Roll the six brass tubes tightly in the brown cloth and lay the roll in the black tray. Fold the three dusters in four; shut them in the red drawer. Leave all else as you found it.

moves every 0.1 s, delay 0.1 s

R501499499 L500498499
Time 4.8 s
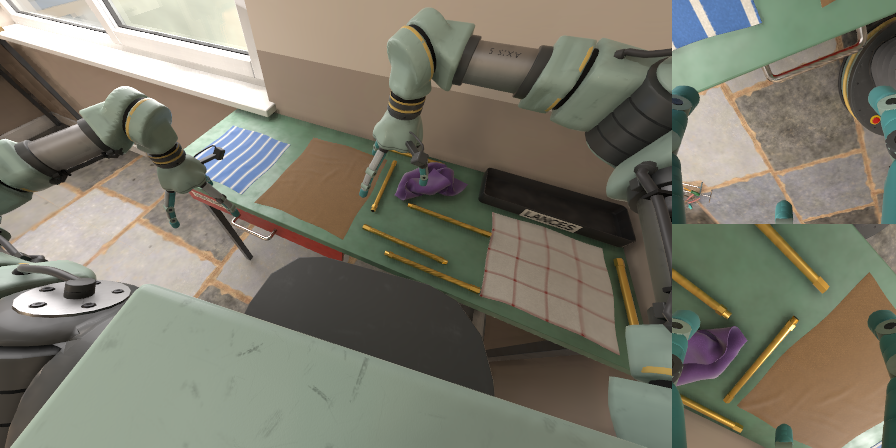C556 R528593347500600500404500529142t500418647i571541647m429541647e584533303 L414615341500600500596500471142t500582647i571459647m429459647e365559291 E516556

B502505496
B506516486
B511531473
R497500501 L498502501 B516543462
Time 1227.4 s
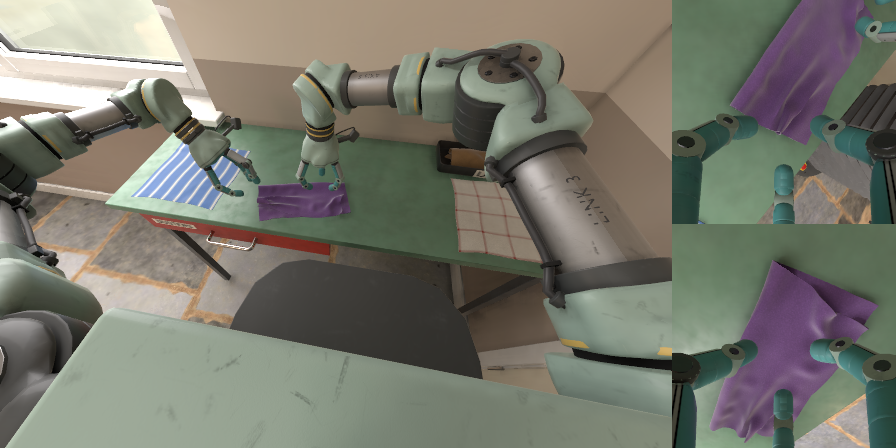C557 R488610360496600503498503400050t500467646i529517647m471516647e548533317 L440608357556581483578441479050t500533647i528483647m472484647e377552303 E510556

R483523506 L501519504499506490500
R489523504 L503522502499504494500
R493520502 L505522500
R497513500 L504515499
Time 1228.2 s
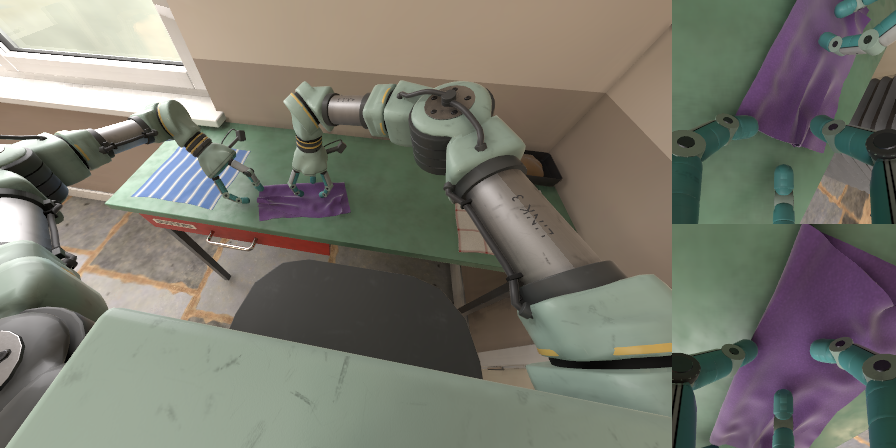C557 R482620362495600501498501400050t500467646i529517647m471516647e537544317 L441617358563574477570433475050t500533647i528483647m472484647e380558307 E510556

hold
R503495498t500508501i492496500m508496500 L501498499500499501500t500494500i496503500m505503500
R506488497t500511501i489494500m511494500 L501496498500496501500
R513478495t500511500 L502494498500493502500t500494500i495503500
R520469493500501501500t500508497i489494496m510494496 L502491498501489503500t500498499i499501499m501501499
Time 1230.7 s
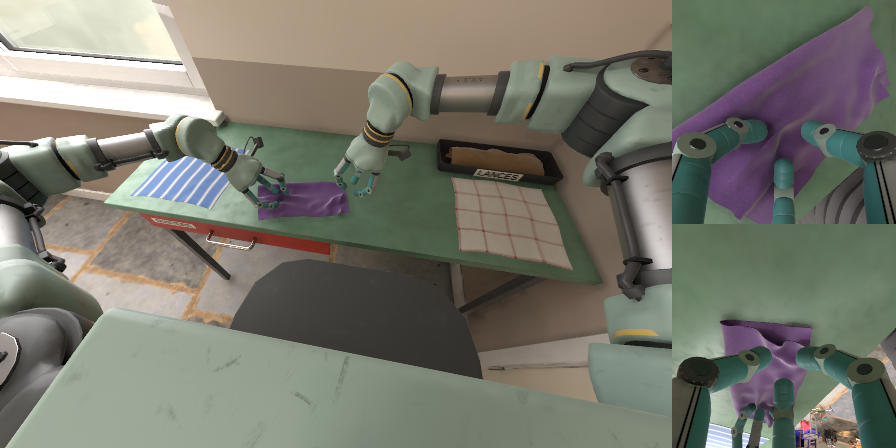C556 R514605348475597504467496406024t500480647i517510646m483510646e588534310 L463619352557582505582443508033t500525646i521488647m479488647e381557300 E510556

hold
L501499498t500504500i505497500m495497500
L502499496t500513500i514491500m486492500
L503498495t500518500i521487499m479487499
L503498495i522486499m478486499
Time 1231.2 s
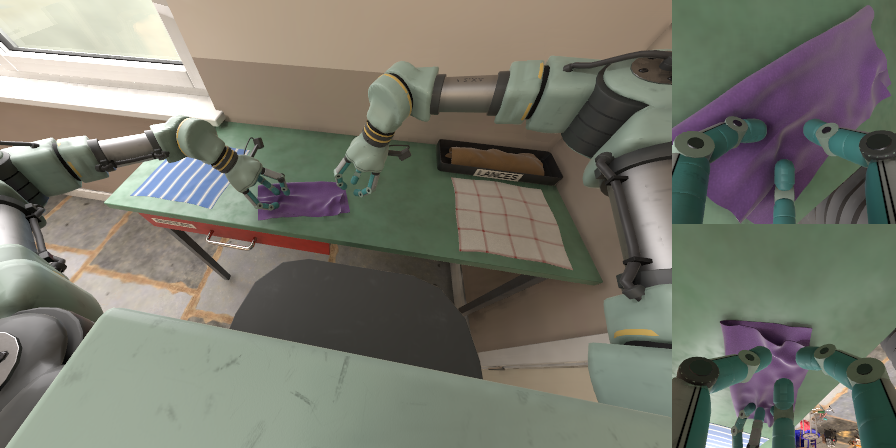C556 R514605348475597504467496406024t500480647i517510646m483510646e588534310 L463619352557582505582443507040t500529646i524487646m476487646e380557300 E510556

L503499495i520487499m481488499
L503500494i516489500m484490500
L502500494m486492500
L502500493m487493501
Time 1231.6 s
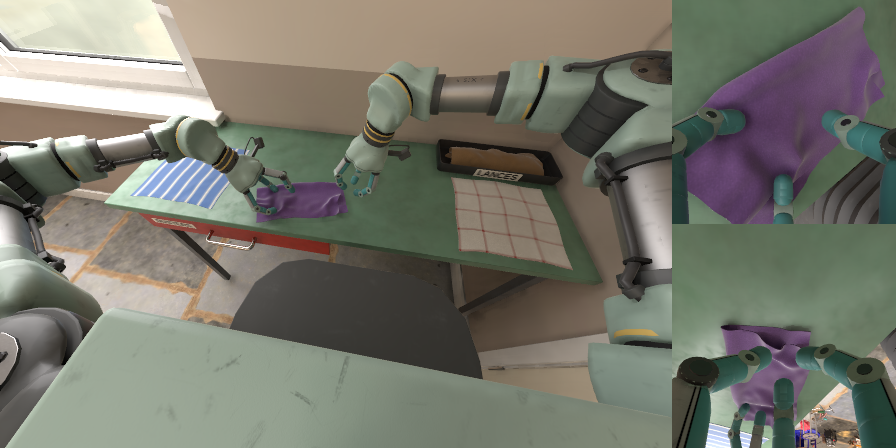C556 R514605348475597504467496406024t500480647i517510646m483510646e588534310 L464618351557582505582443507072t500544646i539478644m463478644e380557300 E510556

L503500493i509494502m487494502
L503500493i507494502
L503500493i507496502m489495502
L503501494i505497502m491496502
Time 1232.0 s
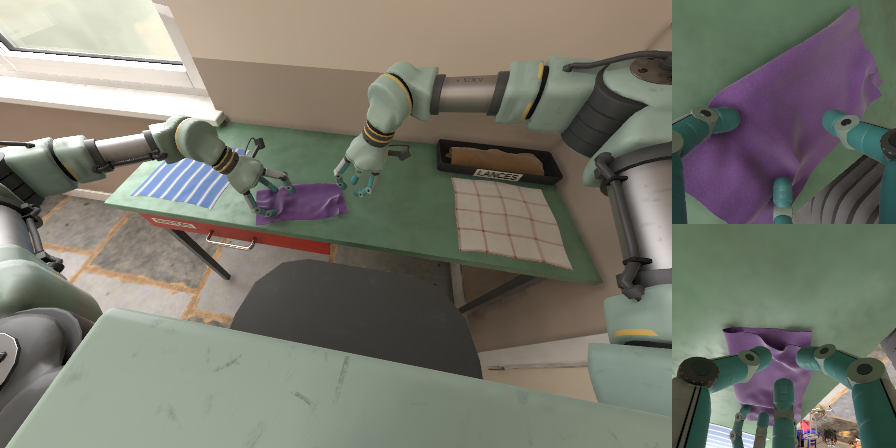C556 R514605348475597504467496406024t500480647i517510646m483510646e588534310 L464618350557582506582443507077t500544646i542475645m460475645e380556299 E510556

Li504498502m492497502
Li503498502m493498502
L501502497i502498501
Li502498501m495498501
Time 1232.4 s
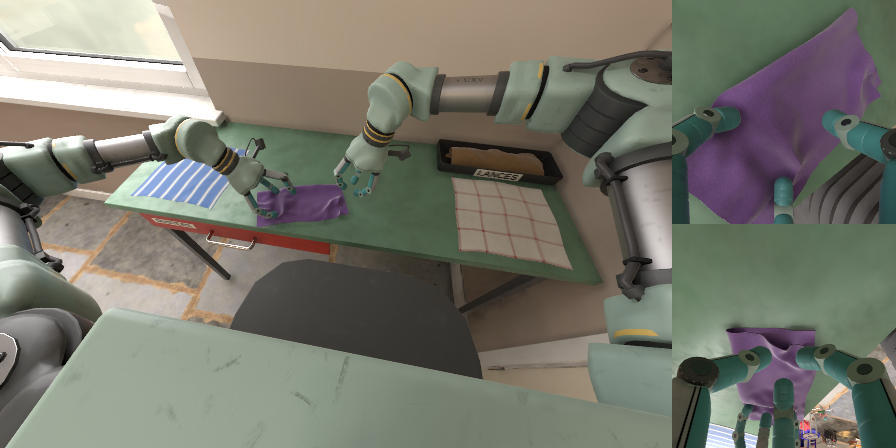C556 R514605348475597504467496406024t500480647i517510646m483510646e588534310 L465618349557582506582443507077t500544646i541476647m458476647e380556299 E510556

Li502498501m496498501
Li501499501
Li501499500m497498500
Li501499500m498498500
Li500499500m499498500
Lm500498500
L501498498
L501494498i499498499m501498500
L499487498m501498500
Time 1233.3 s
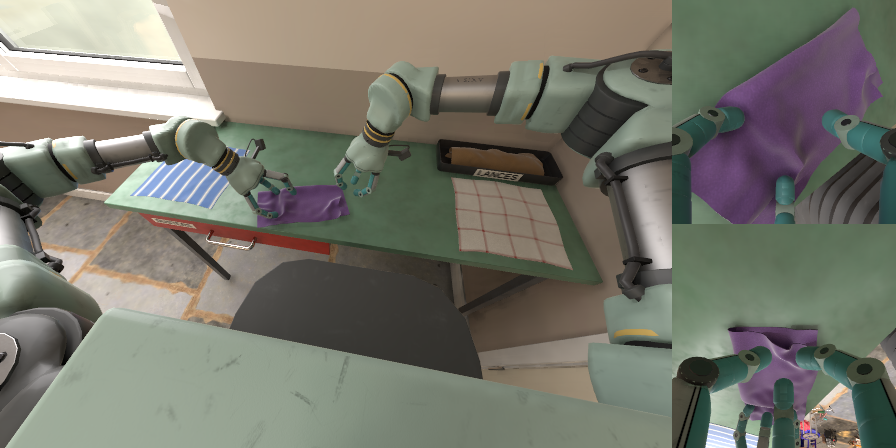C556 R514605348475597504467496406024t500480647i517510646m483510646e588534310 L465618348557582505582443507075t500544646i540478647m459477647e380556299 E510556

L494481499i498499499m502499500
L488477500i499501500m502501500
L481478501i499502500m502502499
L477480502
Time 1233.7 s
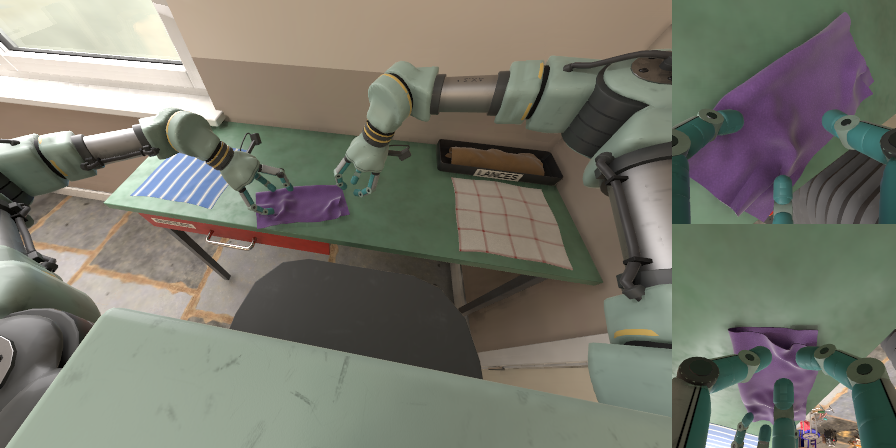C556 R514605348475597504467496406024t500480647i517510646m483510646e588534310 L463613348557582505582443507073t500544646i538477646m461476647e379555297 E510556

L474482502
L473483502
L473483502
L475484501
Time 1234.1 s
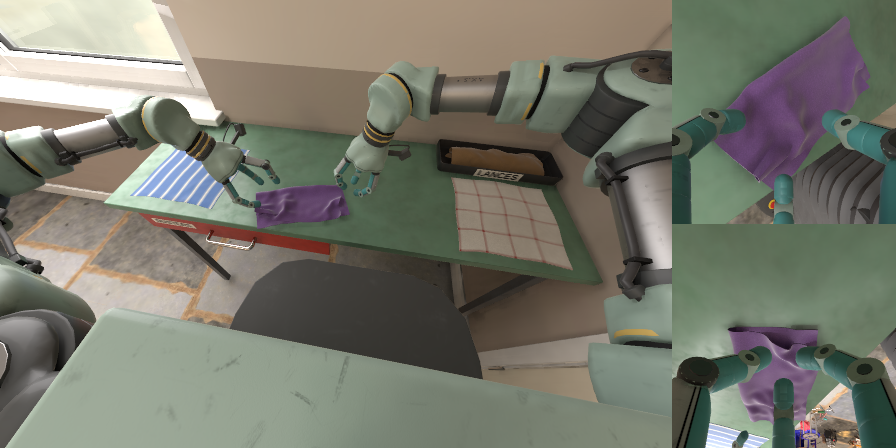C556 R514605348475597504467496406024t500480647i517510646m483510646e588534310 L455607349557582505582443507072t500544646i538478646m462478646e376552293 E510556

L480486501
L486489500
hold
L497496499
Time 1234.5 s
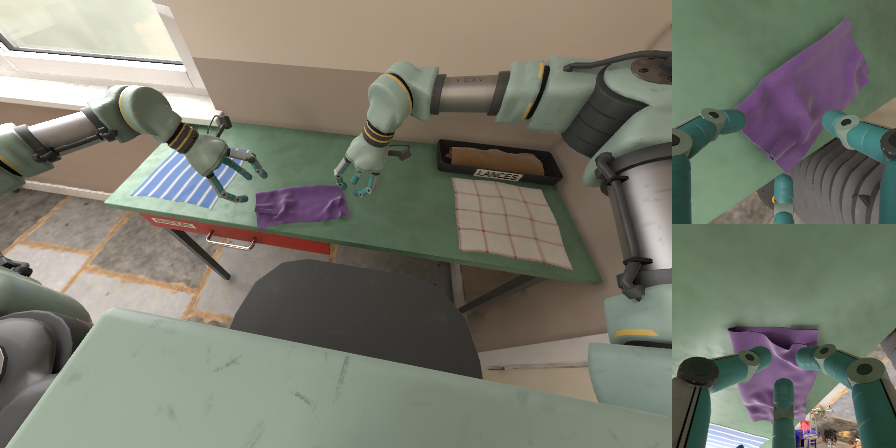C556 R514605348475597504467496406024t500480647i517510646m483510646e588534310 L448604350557582505581443508072t500544646i538478646m462478646e373551290 E510556

hold
hold
hold
L501500498499498502500t500496500i496502500m503502500
L502500496499495505500t500488500i490506500m510506500
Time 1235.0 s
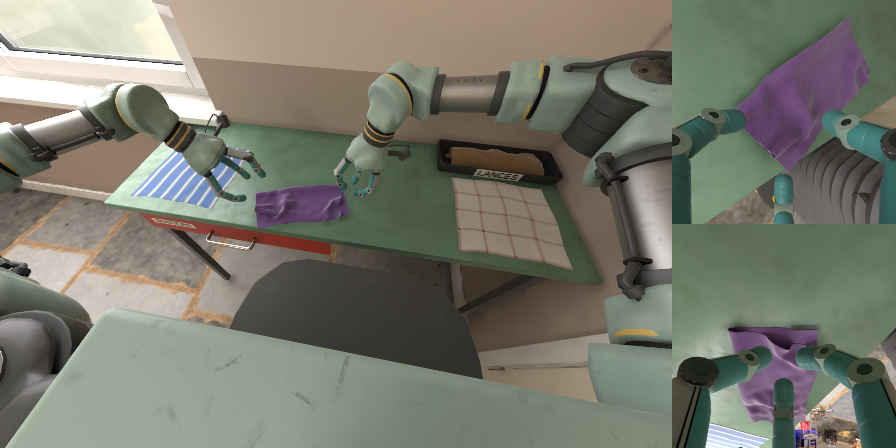C556 R514605348475597504467496406024t500480647i517510646m483510646e588534310 L448603350557582505582443508071t500544646i538478646m462478646e373551289 E510556

L503501493497492509500i490506500
L504501491496490513500t500488500i490506500m510506500e505492509
L504502490495488515500t500499500i499501500m501501500e506491511
Re498501501 L504502490495487515500t500492498i489506497m510506497e509490514
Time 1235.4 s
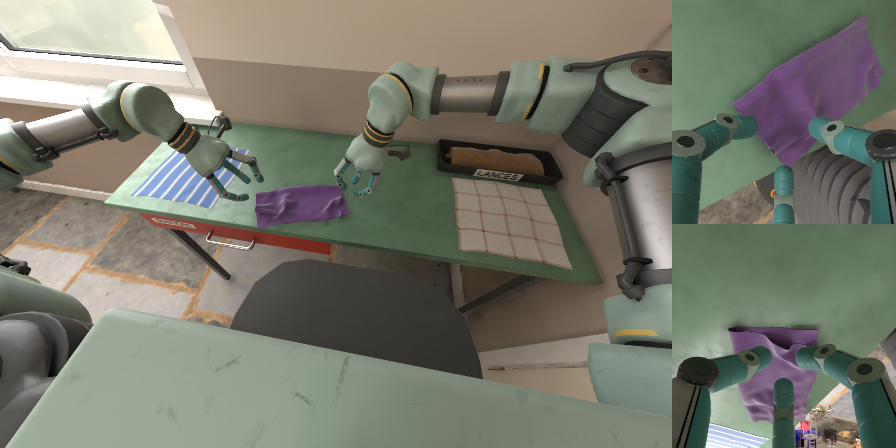C556 R514605348475597504467496406024t500480647i517510646m483510646e588534310 L448604348549587507586451516047t500530646i527484647m472484646e373550290 E510556

L504503490495486515500t500497500i497502500m502501500
L504503490495486516500i496502501m503502501
L504502490495486516500i500500501m500500501
L504502490494487516500t500488495i484509492m516509493
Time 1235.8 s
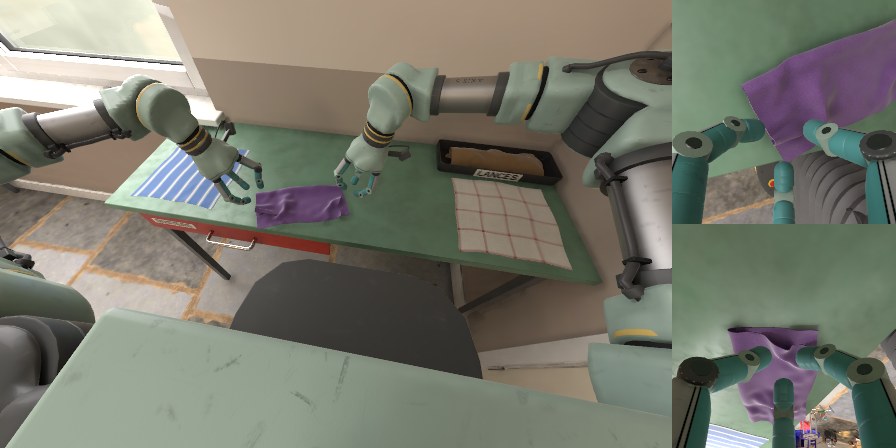C556 R514605348475597504467496406024t500480647i517510646m483510646e588534310 L448606345533594507589467532039t500527646i523487647m476486646e376547294 E510556

L504502489494487516500t500499500i499500500m502501500
L504503490494487515500t500493498i490506496m509505497
L505505490495487515500t500506503i508496504m493496504
L505507492495488514500i506497502
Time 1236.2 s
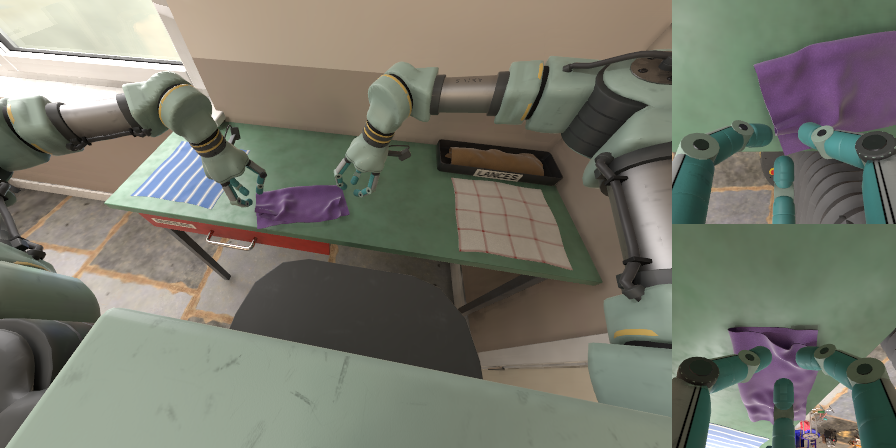C556 R514605348475597504467496406024t500480647i517510646m483510646e588534310 L449607342516599504587484546023t500521645i516491644m483490644e381544300 E510556

L506513493496489513500
L507518496496492511500
L507523499498494507500
L507524501
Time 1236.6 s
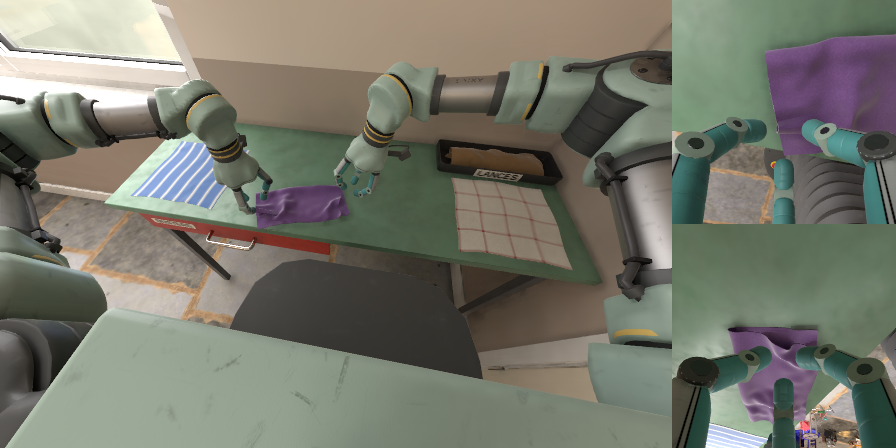C556 R514605348475597504467496406024t500480647i517510646m483510646e588534310 L450612340502600501583498556035t500526647i522487646m478487647e387544307 E510556

L505518501500499501500
hold
hold
L501499499
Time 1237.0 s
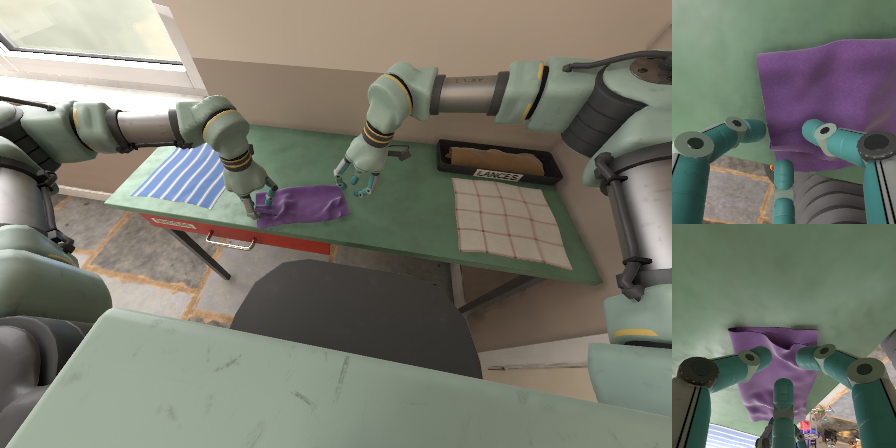C556 R514605348475597504467496406024t500480647i517510646m483510646e588534310 L451618341500600500582500558036t500526647i522487646m477487647e390546310 E510556

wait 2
L500498502
L500498504
L500498508
L500498511
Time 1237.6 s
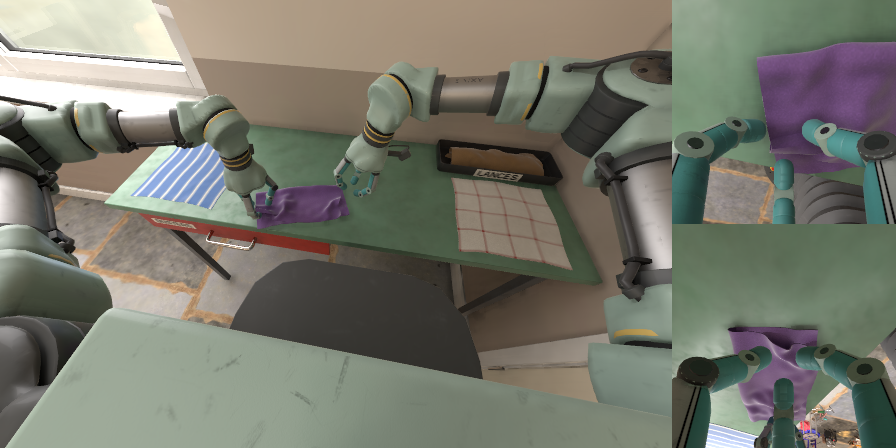C556 R514605348475597504467496406024t500480647i517510646m483510646e588534310 L451618342500600500582500558036t500526647i522487646m477487647e390546310 E510556

L500498513
L499499513
L499501513
L499504512
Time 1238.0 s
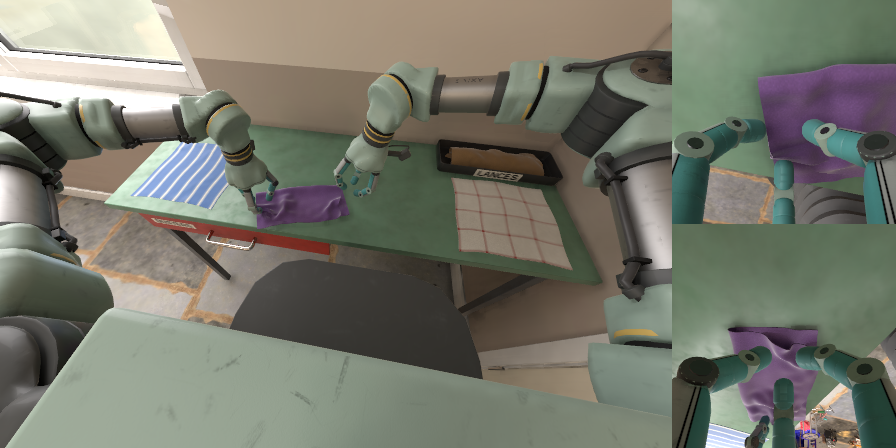C556 R514605348475597504467496406024t500480647i517510646m483510646e588534310 L451618346500600500582500558036t500526647i522487646m477487647e391546311 E510556

L500506511
L500508509
L500507507
L500506504
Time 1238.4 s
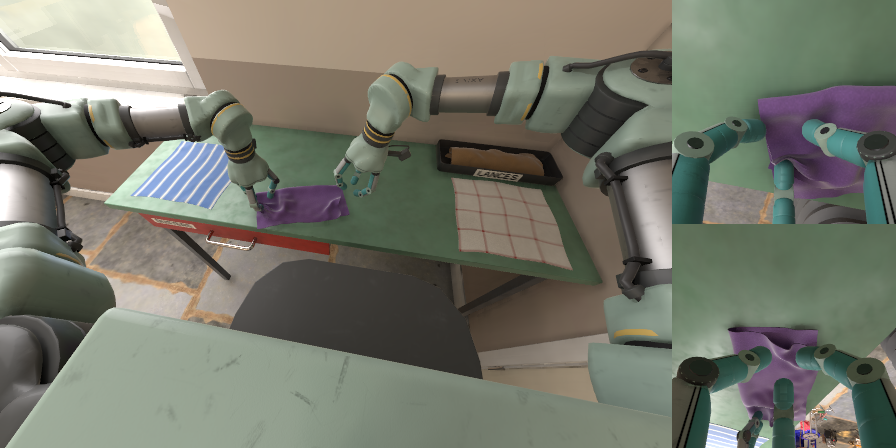C556 R514605348475597504467496406024t500480647i517510646m483510646e588534310 L451620350500600500582500558036t500526647i522487646m477487647e392547312 E510556

L501503502
hold
L501501500
hold
hold
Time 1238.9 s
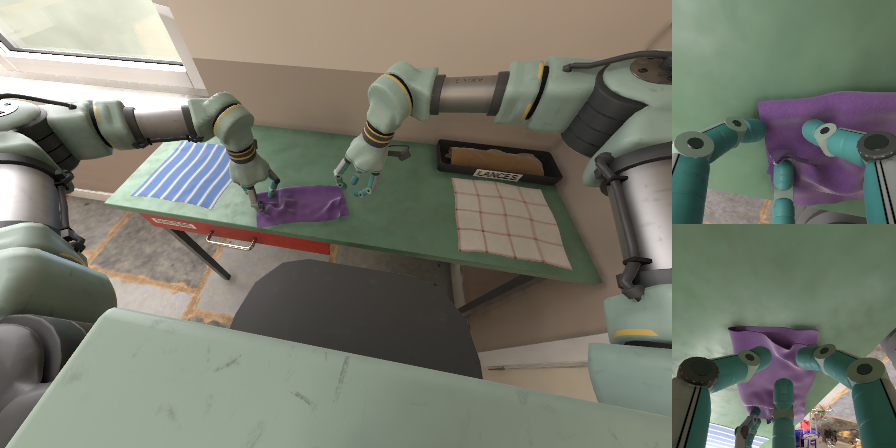C556 R514605348475597504467496406024t500480647i517510646m483510646e588534310 L451621351500600500582500558036t500526647i522487646m478487646e393548313 E510556

L500501499
hold
Lm487493501
Lm481489503
hold
Lm481489502
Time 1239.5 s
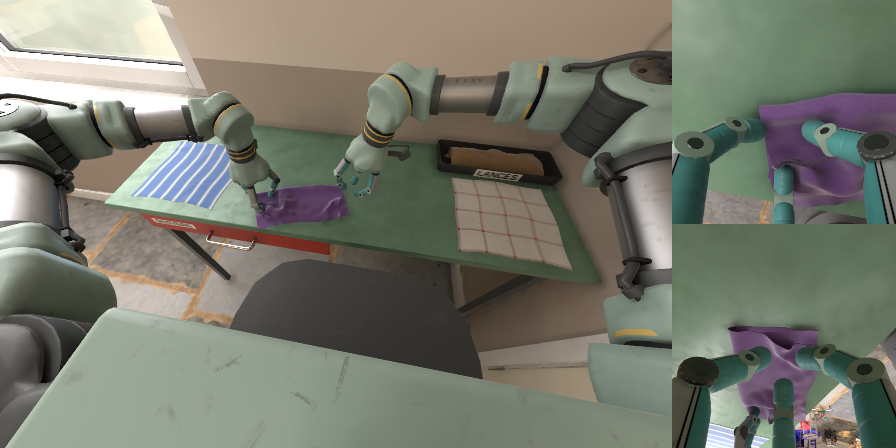C556 R514605348475597504467496406024t500480647i517510646m483510646e588534310 L451621351500600500582500557041t500526647i522487646m470483647e393548313 E510556

Lm481489501
Lm481489500
Lm481489498
Lm485491498
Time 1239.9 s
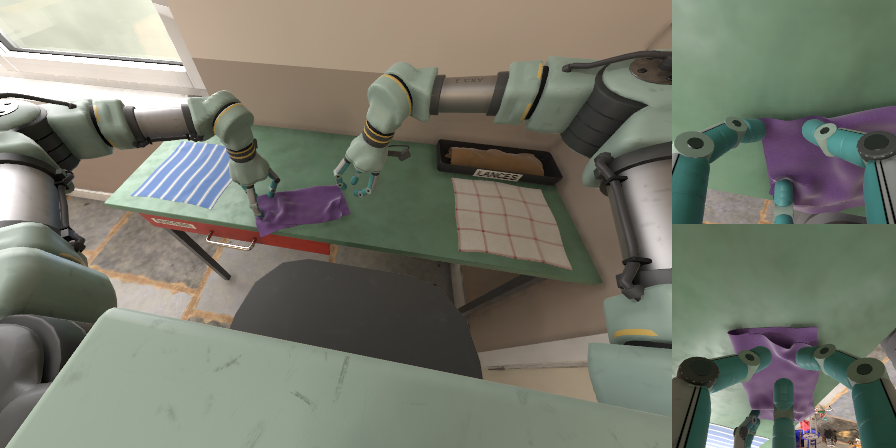C556 R514605348475597504467496406024t500480647i517510646m483510646e588534310 L451621351500600499582500558055t500526647i522487646m452472648e393548313 E510556

Lm489494499
hold
hold
hold
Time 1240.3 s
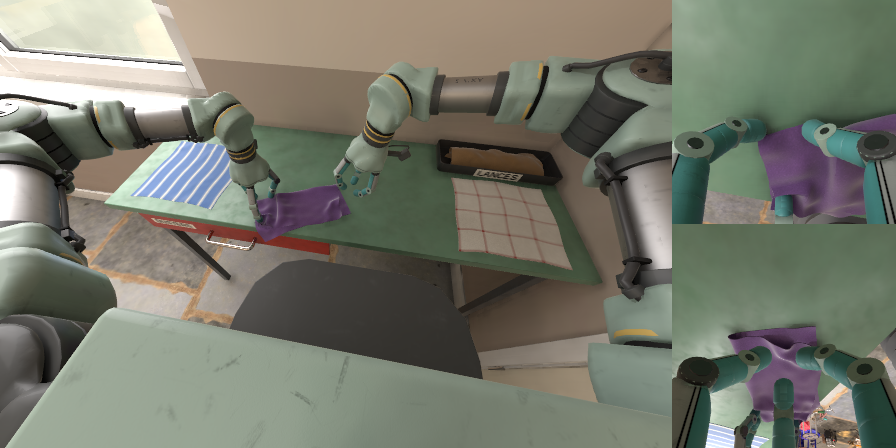C556 R514605348475597504467496406024t500480647i517510646m483510646e588534310 L451621351500600500582500558064t500526646i522487646m440466647e393548313 E510556

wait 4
L500494497t500497500i497501500m503502500
L500487496m510506500
L497480492502500498500
L495475488504500496500m510506500
L491476483506500492500m510506500
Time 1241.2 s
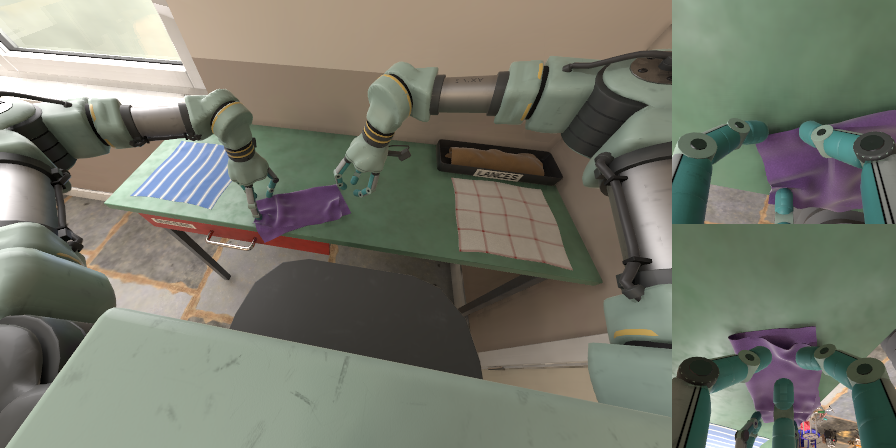C556 R514605348475597504467495406024t500480647i517510646m483510646e588534310 L450619350500600500582500558055t500523646i520488646m447470647e392547312 E510556

L489479479507500490500m510506500
L487482478508500488500m510506500
L486484477509500487500m510506500
L486484477509500487500m511506500
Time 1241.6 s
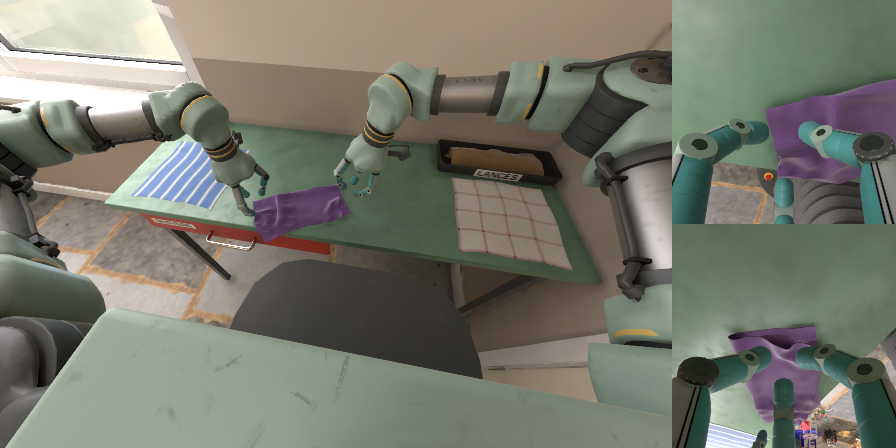C556 R514605348475597504467496406024t500480647i517510646m483510646e588534310 L447612345510599507581488557046t500523646i520488646m458476647e383546303 E510556

L486485477509500487500m511506500
L486485477509500487500m511506500
L486485477509500487500m511506500
L488487480507500489500m505503500
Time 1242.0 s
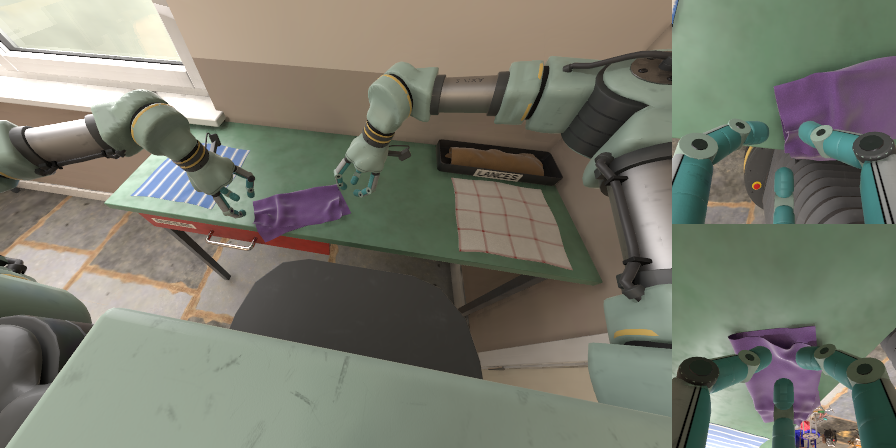C556 R514605348475597504467496406024t500480647i517510646m483510646e588534310 L443608339524596517578471555037t500523646i520488646m470483647e372548288 E510556

L491489484506500491500t500488495i486509493m513507494
L495493490t500500501i500500501m503502499
Lt500495498i494504497m508505497
Lt500507503i507496504m499499503
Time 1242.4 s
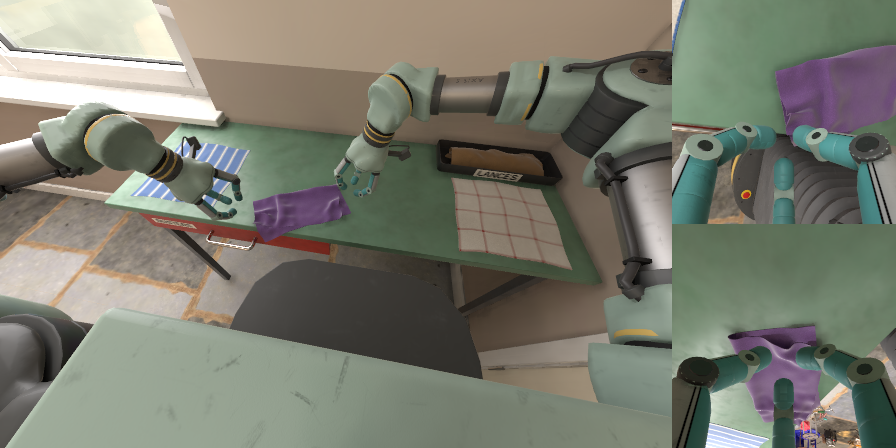C556 R514605348475597504467496406024t500480647i517510646m483510646e588534310 L440604334534591524574459552019t500516644i513493643m481489644e366549275 E510556

Lt500504501i505497502
hold
hold
R507498498501497499500t500491500i508504501m492505501 L503497500500501500500t500508500i508496500m493496500
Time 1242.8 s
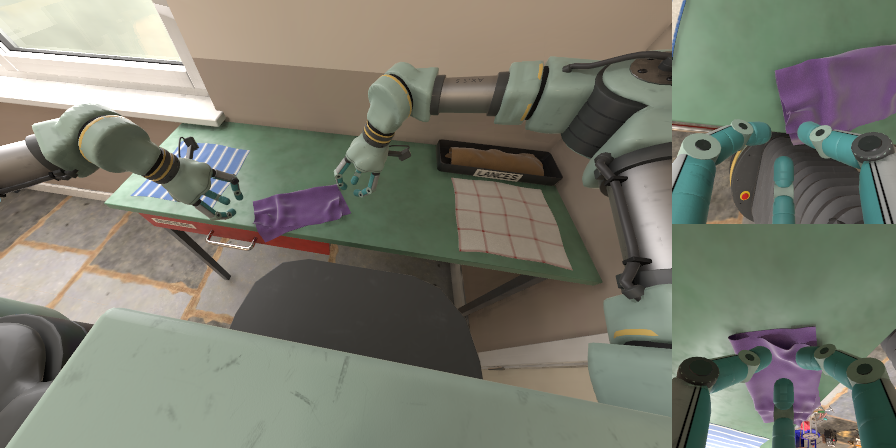C556 R514605348475597504467495406024t500480647i517510646m483510646e588534310 L440604333534591524574458552028t500522646i519489647m481489647e366549274 E510556

R516498498501493498500t500483500i515509501m485509501 L505495503500503501500t500512500i511494500m490494500
R528498498501487497500t500476500i521512500m479513500 L510492507499506502500
R537498497501482496500t500478500i520512500m480512500 L513491510499509503500m494497500
R543498497501479495500 L515490511498510503500
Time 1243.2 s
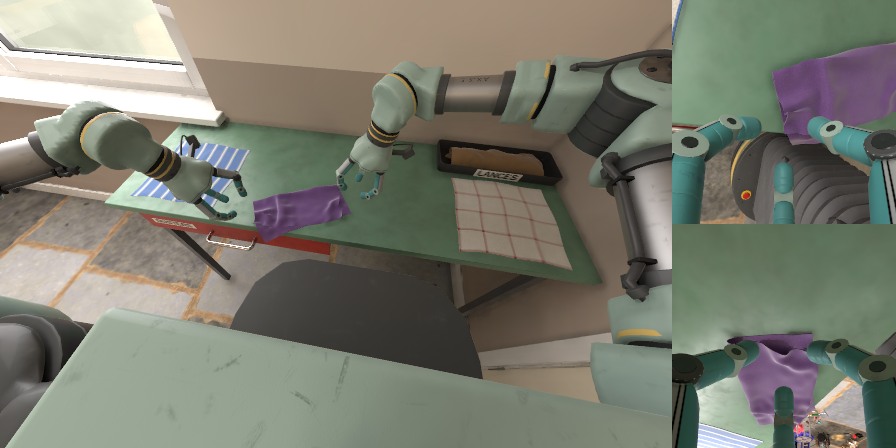C556 R517605348476597504472497404053t500464647i529517647m470517647e590533309 L441603334534591523576459551048t500533647i528484647m473484647e367549276 E510556

R546498496502478494500 L515490512498511504500
R546497496502478494500 L515489512498511504500
R546497496502478494500 L515488512499511504500
R546497496502477494500 L516489512499511503500e516491527
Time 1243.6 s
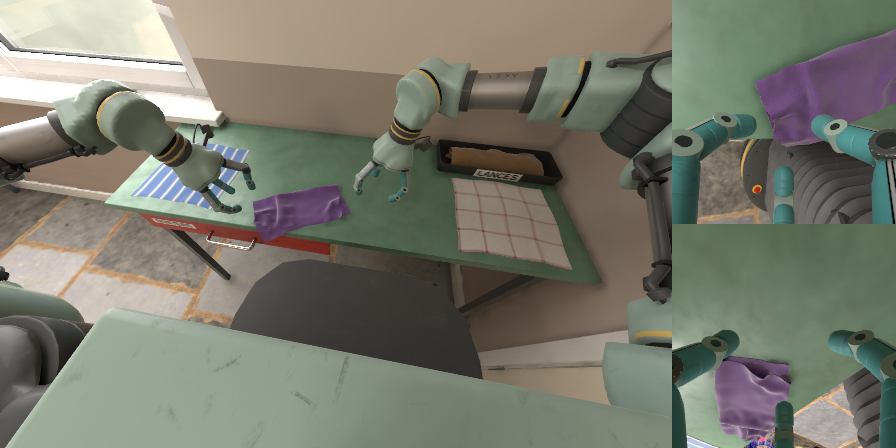C556 R531605347481598501495500400083t500450647i543525647m457525647e597531305 L445601338533593517582463542053t500534647i530483647m470483647e370547285 E510556

R546497496502477493500 L516489511499511503500e518488527
R546497496502477493500 L518490511499511503500e517489526
R546498496502478493500 L518491510499510503500
R546498496502478494500 L520493510499510503500
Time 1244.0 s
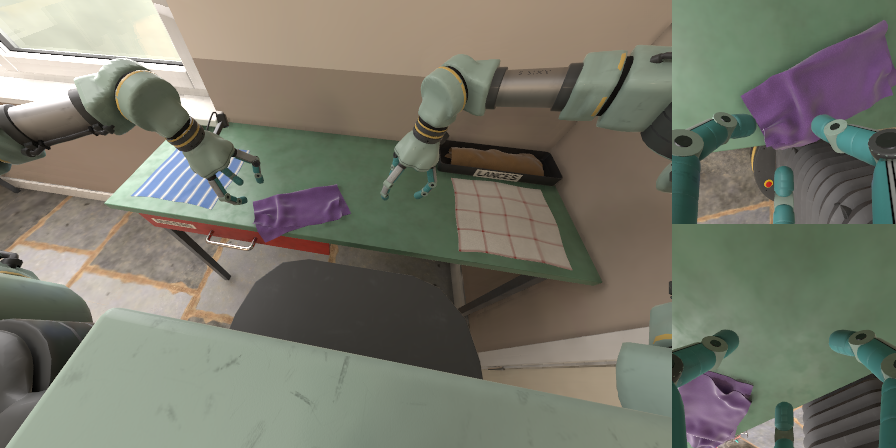C556 R545605347488599499520501402083t500450647i543525647m457525647e603528301 L450598342532594512588466532053t500534647i530483647m470483647e375544293 E510556

R546498495502478494500 L522494510499510503500
R545498495502477494500 L524496509500510503500
R544499495502477495500 L526496508500509502500
R543501495501477496500 L527498507500509502500
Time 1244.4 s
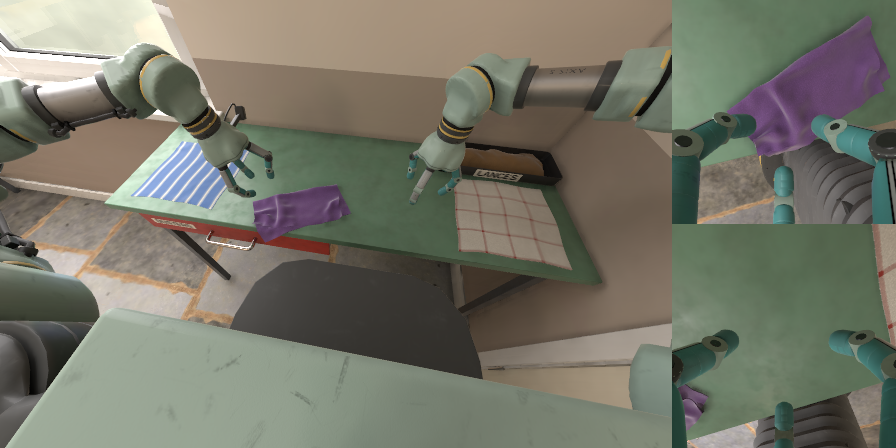C556 R560604346495600499543501410083t500450647i543525647m457525647e610526297 L456596345530595508592469523053t500534647i530483647m470483647e381542301 E510556

R541502495501477497500 L529499507500509501500
R539503495501477497500 L530500506500509501500
R537504495501477498500 L530500506500508501500
R536506495500477499500 L530500506500508501500
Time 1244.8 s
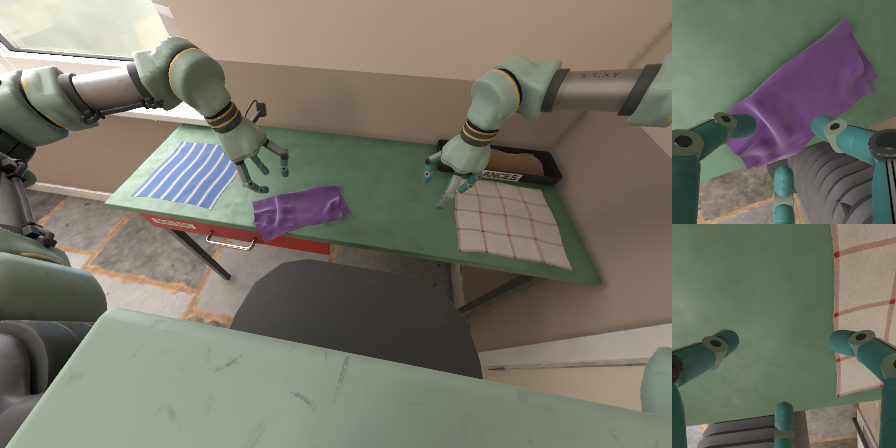C556 R573605345499600500564501423083t500450647i543525647m457525647e615525292 L465596348529596504595471514053t500534647i530483647m470483647e388541308 E510556

R536506495500477500500 L530500506500508502500
R535507495500477500500 L530500506500509502500
R535507494500477500500 L530500507500509501500
R535506495500476500500 L530500506500509501500
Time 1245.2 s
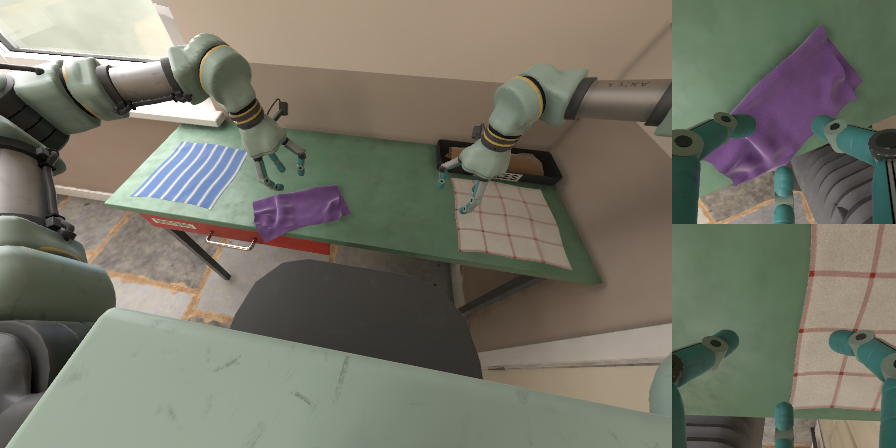C556 R584607343499600500581500442083t500450647i543525647m457525647e621526287 L474597350527596501596473505053t500534647i530483647m470483647e396540315 E510556

R535507494500477500500 L529501507500509501500
R534509495500478500500e510504490 L530501506501509501500
R532513495500479500500 L530501506501509501500
R530518495500482499500 L530500506501509501500
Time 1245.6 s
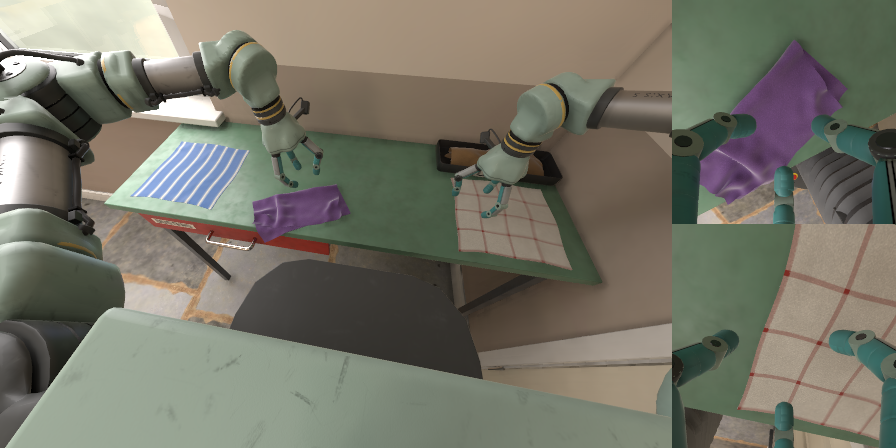C556 R590611346499600499593500463083t500450647i543525647m457525647e620529286 L479599357526597498596474495053t500534647i530483647m470483647e400541327 E510556

R526523495501485500500e509518495 L528500506500508501500
R520527495500490500500e509525496 L525500505500507501500
R514527497e507528499 L519500504500505501500
R507519498e503519501 L512500502
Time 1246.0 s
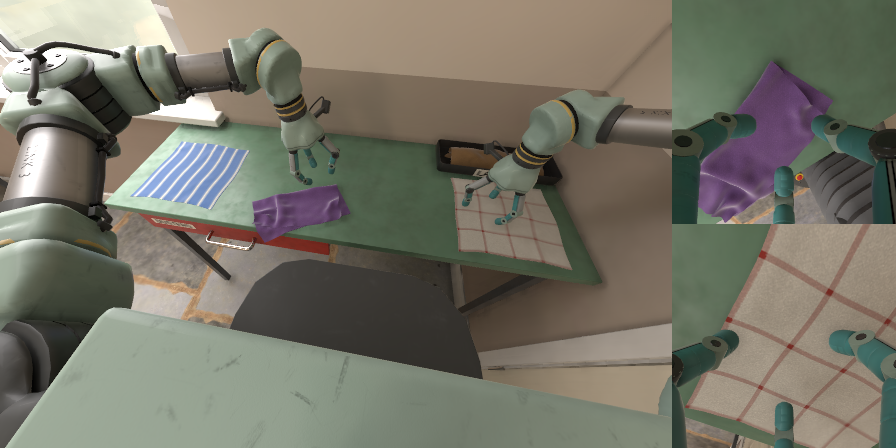C556 R599618345499600499598500480083t500450647i543525647m457525647e623533284 L488599359524597496596475486053t500534647i530483647m470483647e409540331 E510556

L505499501500502500500
hold
R500501498i501500500
L500499499
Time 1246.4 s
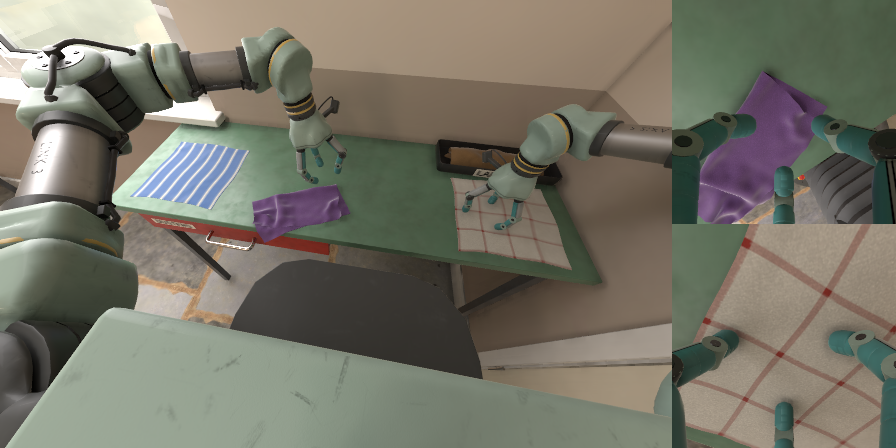C556 R601623345500600500598500482083t500450647i543525647m457525647e624537284 L491599360524597496596476483053t500534647i530483647m470483647e413540333 E510556

R500501499500500500500i501500500
hold
Rm499500499
Ri502501500 L499499499
Rm499501500
hold
Ri502501501
L499499500
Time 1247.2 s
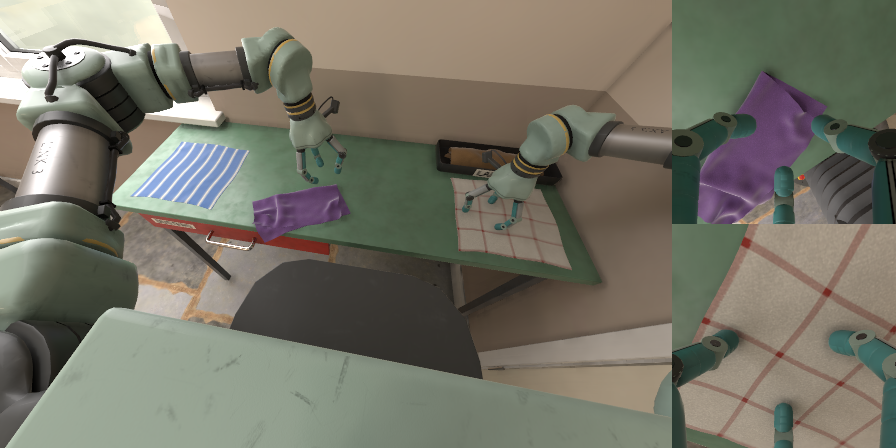C556 R601623345500600500598500482084t500450647i543525646m456525646e625537284 L491599360524597495595476483053t500534647i530483647m470483647e413540333 E510556

Ri502501501
Ri503501501
R496501499
R491501500m500500501
R482501501
R473501503
